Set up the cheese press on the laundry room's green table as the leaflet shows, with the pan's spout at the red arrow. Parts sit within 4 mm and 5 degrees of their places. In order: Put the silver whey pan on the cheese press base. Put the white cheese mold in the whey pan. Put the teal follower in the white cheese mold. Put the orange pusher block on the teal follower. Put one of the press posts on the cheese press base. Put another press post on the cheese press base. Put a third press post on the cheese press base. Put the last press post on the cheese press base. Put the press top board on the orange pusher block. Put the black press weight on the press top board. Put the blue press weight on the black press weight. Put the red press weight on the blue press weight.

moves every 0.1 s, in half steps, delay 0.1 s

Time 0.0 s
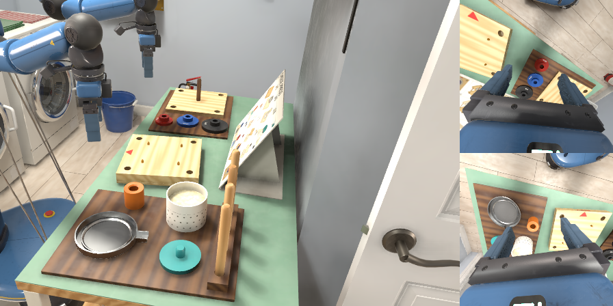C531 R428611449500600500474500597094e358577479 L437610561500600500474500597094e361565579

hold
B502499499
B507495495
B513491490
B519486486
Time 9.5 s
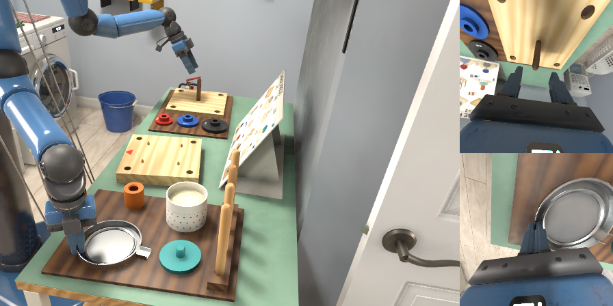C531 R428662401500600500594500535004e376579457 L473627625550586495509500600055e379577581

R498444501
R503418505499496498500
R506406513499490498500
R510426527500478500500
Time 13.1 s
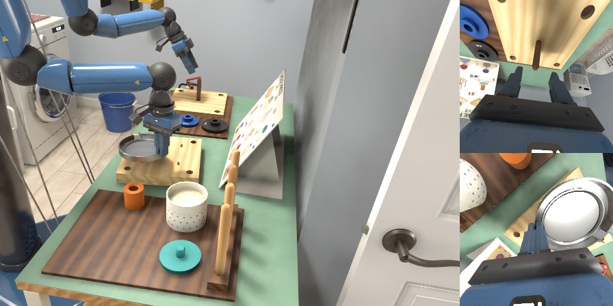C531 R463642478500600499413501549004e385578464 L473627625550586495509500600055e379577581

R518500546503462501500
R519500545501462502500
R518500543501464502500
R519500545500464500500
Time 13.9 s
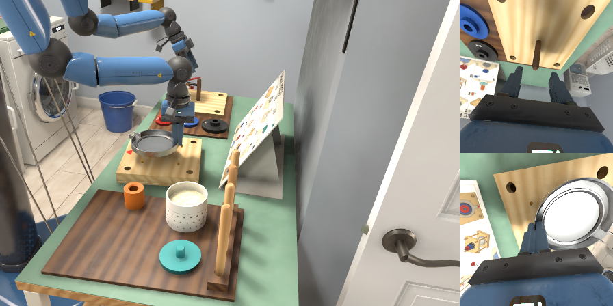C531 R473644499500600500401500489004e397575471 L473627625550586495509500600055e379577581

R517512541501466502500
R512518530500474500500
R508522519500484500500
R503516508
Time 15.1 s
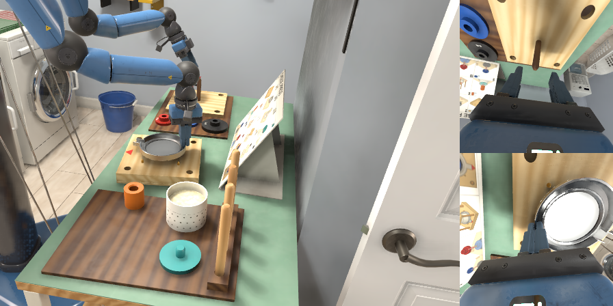C531 R477650508500600500406500465004e405571477 L473627625550586495509500600055e379577581

R500522500
R500518500
hold
R499500498
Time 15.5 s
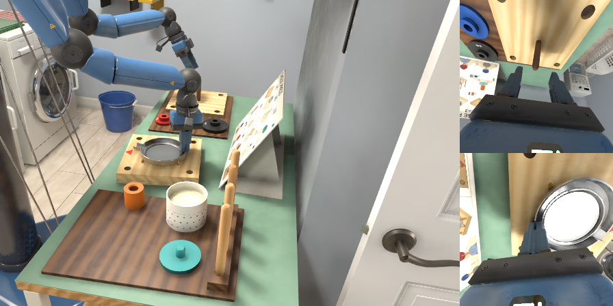C531 R477654508498600501406498465004e408570477 L473627625550586495509500600055e379577581

hold
hold
R498500501501500502512
hold
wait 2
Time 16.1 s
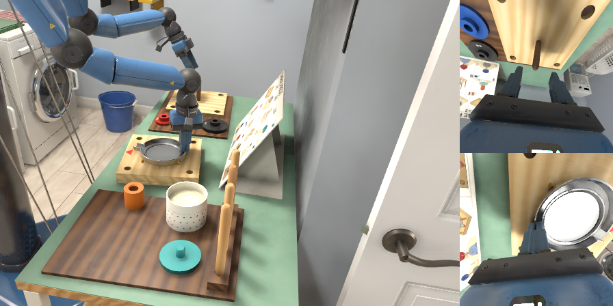C531 R477654508498600501406498465004e408570477 L473627625550586495510500600055e379577581

hold
hold
hold
hold
R501500494500508500500
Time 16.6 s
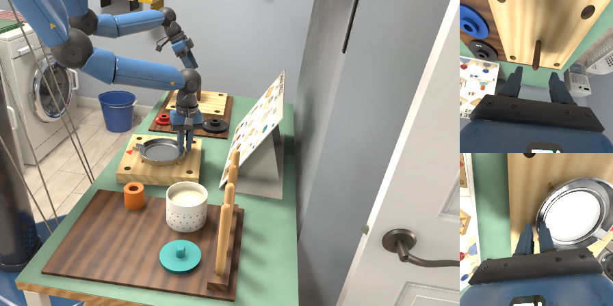C531 R476654508497600501406498465016e409570478 L473627625550586495509500600055e379577581

R502500492500514500500
R502500492500514500500
R502500492500512500500
hold
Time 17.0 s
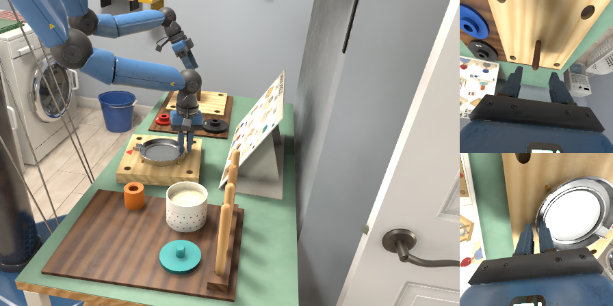C531 R477654507497600501404498473016e409570477 L473627625550586495509500600055e379577581

hold
R500500500500500500484
hold
hold
hold
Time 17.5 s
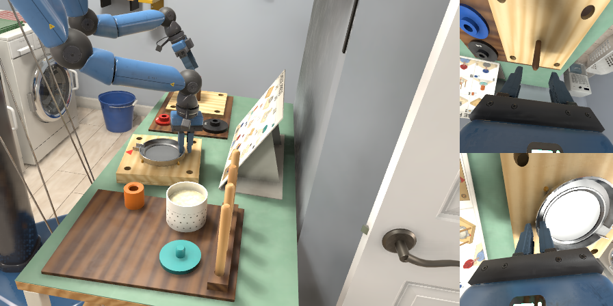C531 R477654506497600501403497476011e409570477 L473627625550586495509500600055e379577581

R498500501500498500500
R499498506500490500500
R495496510500482500500
R494496516500474500500
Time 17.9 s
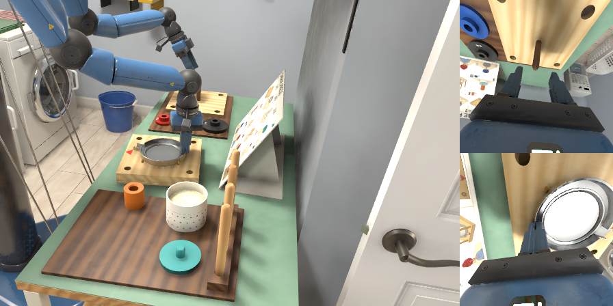C531 R477654507498600501404498472003e408570477 L473627625550586495510500600055e379577581

R494496516498470501500
R494500513498476501500
R495502510501482502500
R496502505501490502500
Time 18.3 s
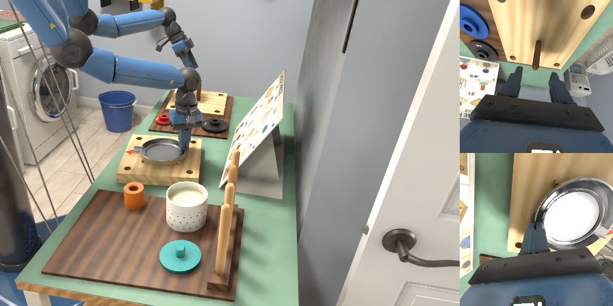C531 R476654510498600500410498456003e408570478 L473627625550586495509500600055e379577581

hold
hold
R498502501498500501513
hold
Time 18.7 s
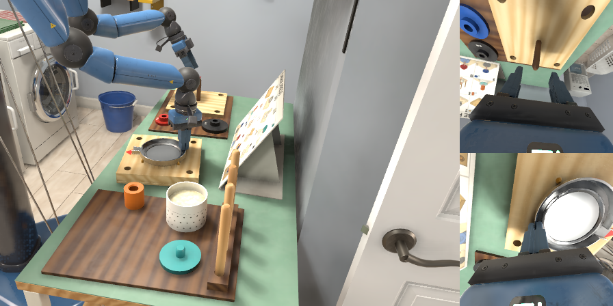C531 R475654511498600501413498450003e408570478 L473627625550586495509500600055e379577581

hold
hold
R499500498
hold
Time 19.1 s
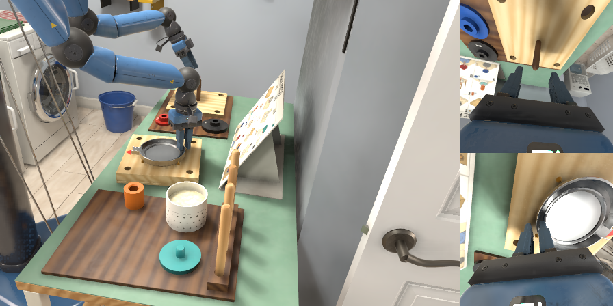C531 R475654511497600500413498450016e408570479 L473627625550586495509500600055e379577581

hold
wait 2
R499476498
R500454493502504499500
R500456464503514501500
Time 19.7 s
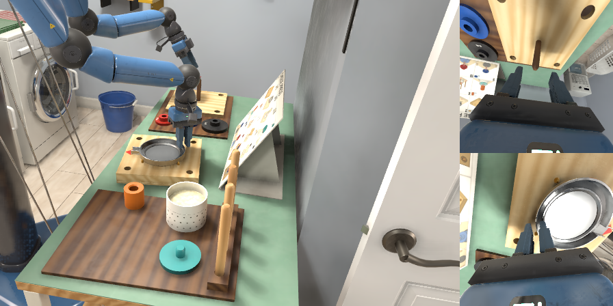C531 R475651510498600500413498450016e407570478 L473627625550586495509500600055e379577581

R500466433504526499514
R499474417506534498500
R498478413507534500500
R499482415506534501500
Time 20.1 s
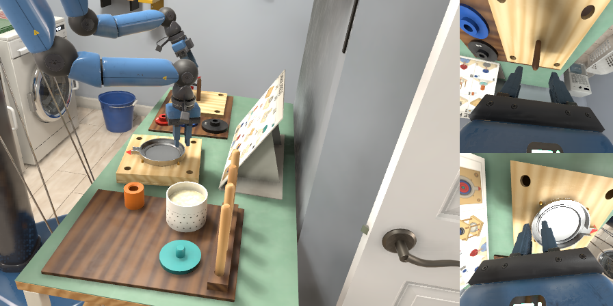C531 R475644498498600504406500466023e401574471 L473627625550586495510501600055e379577581

R500482416504534499500
R500482416504534499500
R499480415504534499500
R500480416504534499500
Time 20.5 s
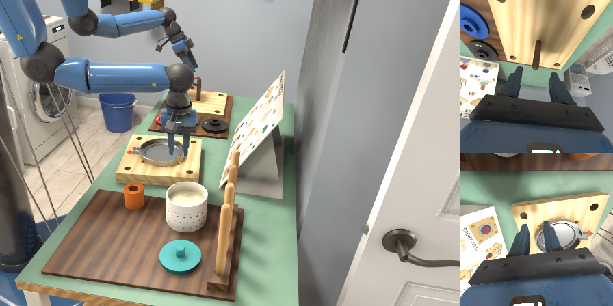C531 R475640477500600509400501495030e396576464 L473627625550586495510500600055e379577581

R499482415504534499500
R499482415504534499500
R500482416504534499500
R501482418506532501500
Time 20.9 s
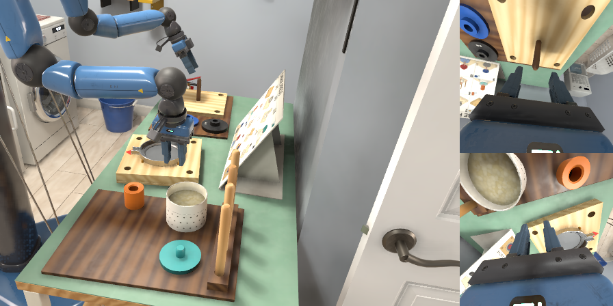C531 R475635458504599513402501522030e393577460 L473627625550586495510500600055e379577581

R501484425504530499500
R501492442503522498500
R500500460503516501500
R500502478
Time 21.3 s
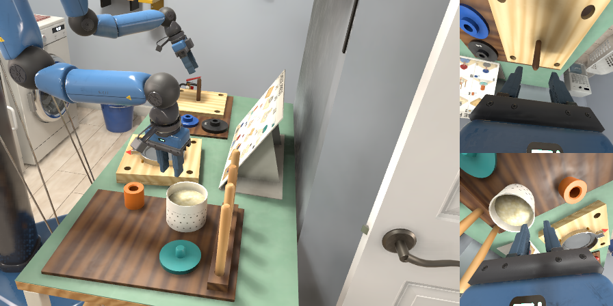C531 R475633443507598516409500541030e394576456 L473627625550586495510500600055e379577581

hold
hold
hold
R498520501499500498492
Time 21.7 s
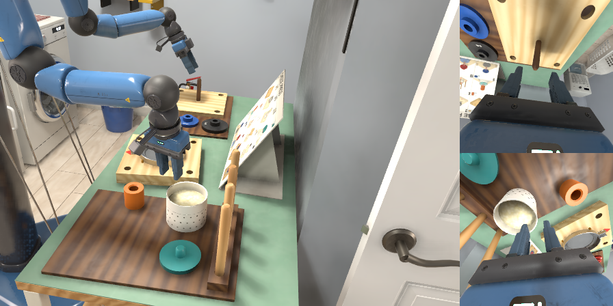C531 R475633441507598516410500543030e394576455 L473627625550586495509500600055e379577581

R498540501
R498552501
R498554501
R498546501
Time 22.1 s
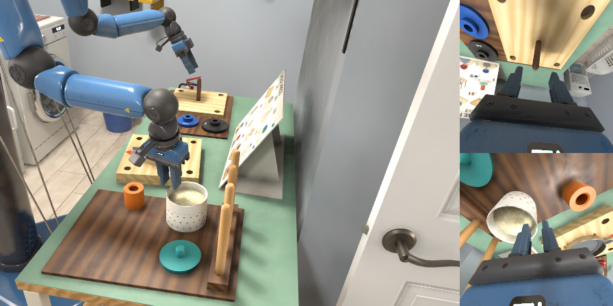C531 R475642442508598516409500543022e394576455 L473627625550586495509500600055e379577581

R500532500
R500514500
R500502500
R500500500
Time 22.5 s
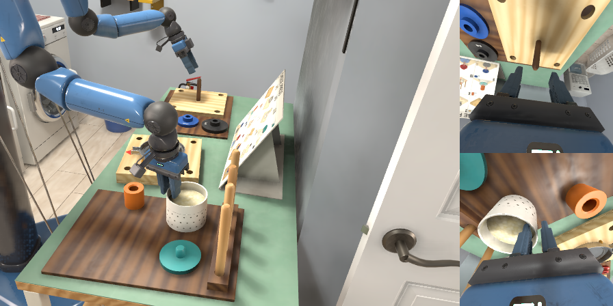C531 R475648442508598516410500543022e395576455 L473627625550586495509500600055e379577581

hold
R500500500500500500478
hold
hold
R500498500
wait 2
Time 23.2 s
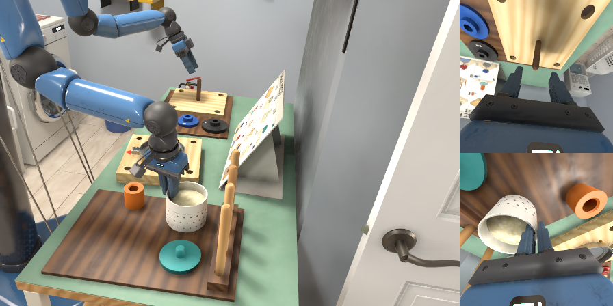C531 R475648442508598516410501543012e395576455 L473627625550586495509500600055e379577581

hold
hold
R500472500
R498444504
R491430527
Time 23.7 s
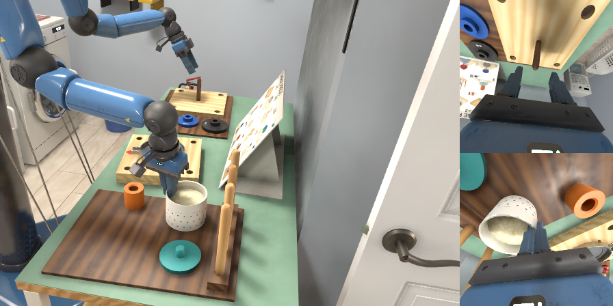C531 R475647442507598516409499543005e395576455 L473627625550586495509500600055e379577581

R478432557499500498500
R465450582
R461472597
R460486603
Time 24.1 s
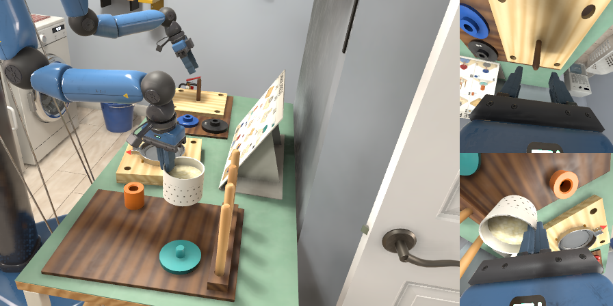C531 R471634453507599515410500543005e388578459 L473627625550586495509500600055e379577581

R461488602
R460488603
R460488603
R460488603
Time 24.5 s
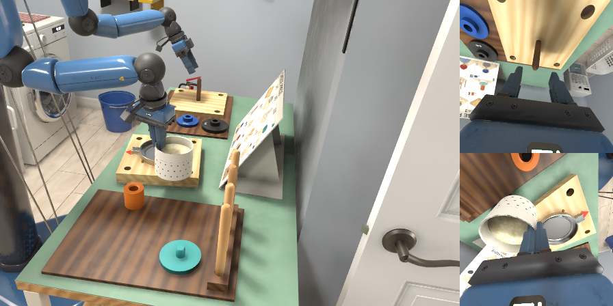C531 R461631476507599515410500543005e378579462 L473627625550586495509500600055e379577581

R461488602
R462490599
R465496592
R474510567
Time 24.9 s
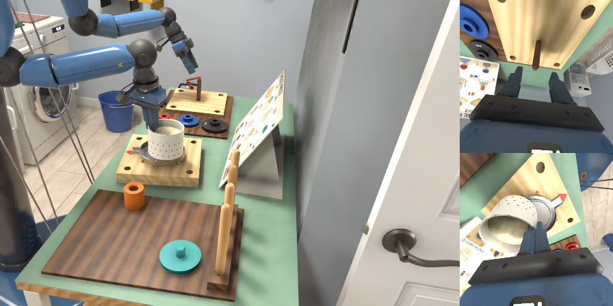C531 R453630498507599515410500543005e374579462 L473627625550586495509500600055e379577581

R485522539
R494516516
R501502504
hold
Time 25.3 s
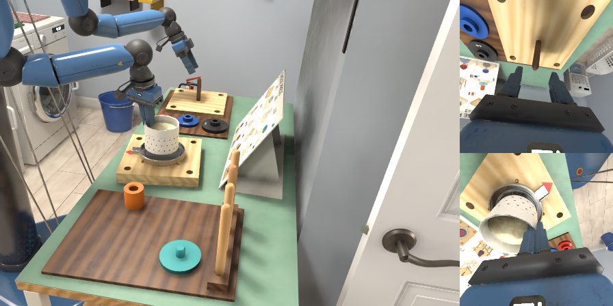C531 R448634508507599516410499543005e373579462 L473627625550586495509500600055e379577581

R500496500
R499498498498500497500
R499512498
R501524497498500497500
